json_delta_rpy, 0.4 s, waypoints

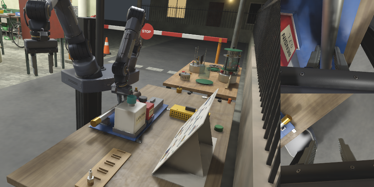R 351 -540 336, 0 0 -100, -17 -99 0, 48. L 321 -85 73, -9 22 -97, -94 -35 0, 28. Base. Camera 1231 -898 592, -65 68 -35, 70 71 7

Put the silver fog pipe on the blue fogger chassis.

{"right": {"position": {"x": -0.2, "y": -0.1, "z": 0.0}, "rotation": {"roll": -0.3, "pitch": -0.1, "yaw": 0.1}}, "left": {"position": {"x": 0.1, "y": -1.0, "z": -8.1}, "rotation": {"roll": -0.2, "pitch": -0.1, "yaw": -0.1}, "grip": 0.17}, "base": {"forward": 0.4, "left": 0.7, "turn_left": 0.0}}
